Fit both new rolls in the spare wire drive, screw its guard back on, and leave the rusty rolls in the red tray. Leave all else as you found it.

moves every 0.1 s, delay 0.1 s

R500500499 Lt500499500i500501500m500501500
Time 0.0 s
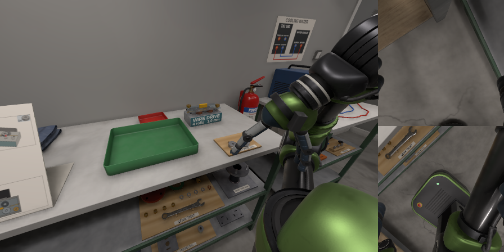C530 R546556311496600507597506477126t500425646i512574647m488574647e593573342 L323712232490599503525500597126t500575645i512426647m488426647e410659208 E468529

L504496500500500501500t500491500i500509500m500509500
L509491501501500502500t500488500i500512500m500512500
R501499499 L518481501502500504500t500489500i500511500m500511500
L528473502503500506500t500489500i500511500m500511500
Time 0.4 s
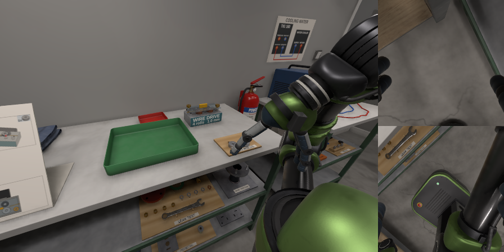C530 R546556311496600507597506477126t500425646i512574647m488574647e593573342 L325710232488599503525500597109t500564646i512438647m488438647e414661207 E468529

L537464503504499508500t500489500i500511500m500511500
L543458504504499509500t500489500i500511500m500511500
L547454505504499509500t500489500i500511500m500511500
L548452505505499509500t500489500i500511500m500511500
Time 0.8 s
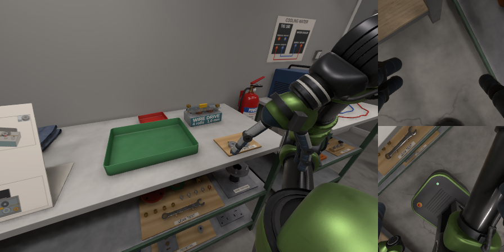C530 R547556311496600507597506477126t500425646i512574647m488574647e593573342 L338697233478597507524498597082t500550646i512451647m488451647e429665206 E468529

L549452505505499510500t500489500i500511500m500511500
L549452505505499510500t500496500i500503500m500503500
L548454505505500510500t500483497i500513498m500513498
L545456504504500509500t500495499i500504499m500504499
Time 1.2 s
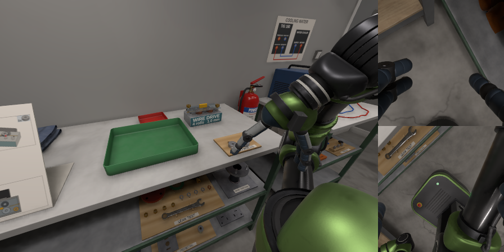C530 R546556311496600507597506477126t500425646i512574647m488574647e593573342 L353681235467594512524496597060t500538645i512461647m488461647e445667205 E468529

L539463503504500508500t500482496i500515498m500515498
L531470502503500506500t500506501i500497501m500497501
L520480501i500495501m500495501
L510489501
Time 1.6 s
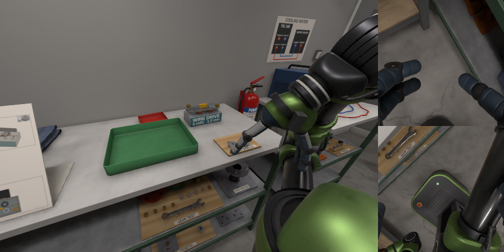C530 R546556311496600507597506477126t500425646i512574647m488574647e593573342 L364671236459590515524495597052t500535645i512465646m488465646e455666205 E468529

L504496500
hold
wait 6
L499499498
R500498498 L499498498
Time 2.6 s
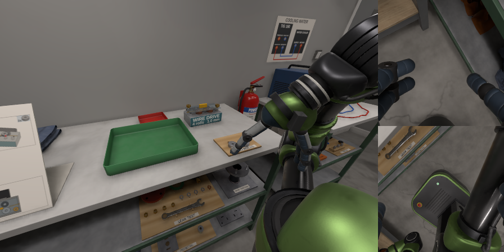C530 R546556311496600507597506477126t500425646i512574647m488574647e593573342 L365670237459590515524494597059t500539645i512462647m488462647e456666204 E468529

R500494498e500495500 L500495499e501495500
R500490499e500491500 L500491499e502490500
R500486499e500487500 L500486499e503485500
R500482499e500483500 L500482499e502482500
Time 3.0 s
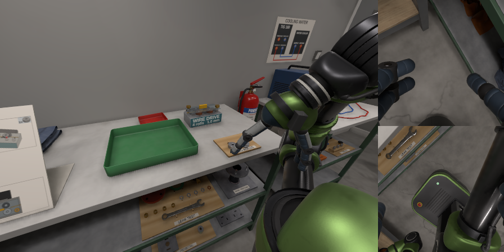C530 R547556311496600507597506477126t500425646i512574647m488574647e593573342 L365670236459590515524494597059t500539645i512462647m488462647e456666204 E468529

R499478498e499479500 L500478499e501478500
R499474498e499474500 L500474499e501475500
R499470498e500470500 L500470499e500473500
R500466499e500467500 L500467499e498472500
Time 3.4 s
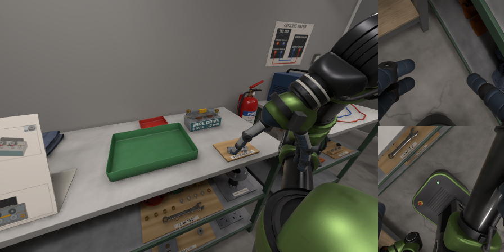C530 R546556311496600507597506477126t500425646i512574647m488574647e593573342 L365669236459590515524494597059t500539645i512462647m488462647e456666204 E468529

R500466499e500467500 L499466500e497472500
R500467499e500468500 L499468500e498471500
R500469498e500469500 L500469499e500471500
R500468498e500469500 L500469499e500471500
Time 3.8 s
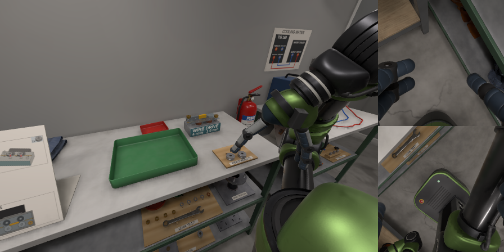C530 R546555311496600507597506477126t500425646i512574647m488574647e593572342 L365668237459590515524494597059t500539645i512462647m488462647e455666205 E468529

R500469498e500470500 L500469499e501471500
R500470499e500470500 L500470499e501471500
R500470499e500471500 L500471499e501471500
R500470499e500471500 L500471499e501471500
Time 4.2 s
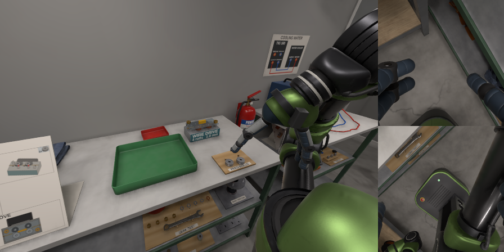C530 R546555311496600507597506477126t500425646i512574647m488574647e593571342 L365668236459590515524494597059t500539645i512462647m488462647e455666205 E468529

R500469498e500470500 L500470499e501471500
R500471498e500471500 L500471499e501471500
R500470498e500471500 L500471499e501471500
R499472498e500472500 L500472499e501471500
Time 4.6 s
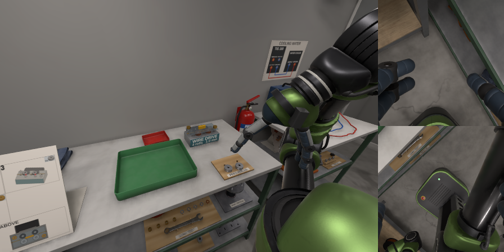C530 R547554311496600507597506477126t500425646i512574647m488574647e593571342 L365668236459590515524494597059t500539645i512462647m488462647e455666205 E468529

R499470498e500471500 L499471499e501471500
R499469498e500470500 L499470499e500471500
R500470498e500471500 L500470499e501471500
R500470498e500470500 L500470499e501471500
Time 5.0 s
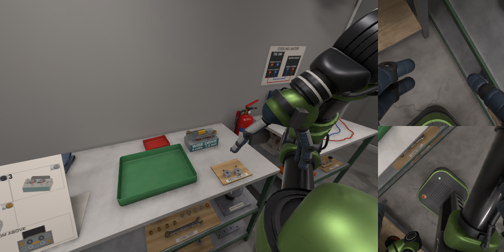C530 R546554311496600507597506477126t500425646i512574647m488574647e593571342 L365668236459590515524494597059t500539645i512462647m488462647e455666205 E468529

R500471499e500472500 L500471499e502471500
R500470499e500471500 L500470499e501471500
R500470499e500470500 L500470499e500471500
R500471498e500471500 L500471499e501471500
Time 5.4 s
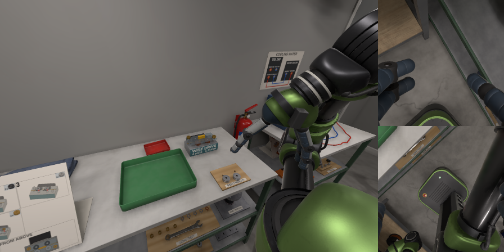C530 R546555311496600507597506477126t500425646i512574647m488574647e593571342 L365668236459590515524494597059t500539645i512462647m488462647e455666204 E468529

R500470498e500471500 L500471499e501471500
R500470498e500471500 L500471499e501471500
R500470498e500471500 L499471499e501471500
R499469498e500470500 L499470499e500471500
